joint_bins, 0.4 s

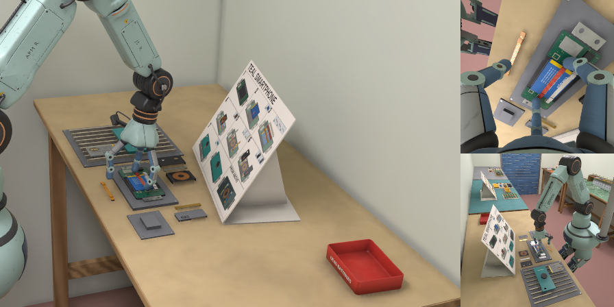R joints -16 23 117 1 42 16, 343 118 37, -19 0 -98, 98 -1 -19, 95, tips 0 -55 147, 50 26 147, -49 26 147. Torso joints 240. Base. Camera -189 -1517 907, 40 82 -42, 91 -41 7

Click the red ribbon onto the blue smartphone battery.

129 132 127 129 125 127 143 128 128 128 128 128 128 128 128 128 128 128 128 128
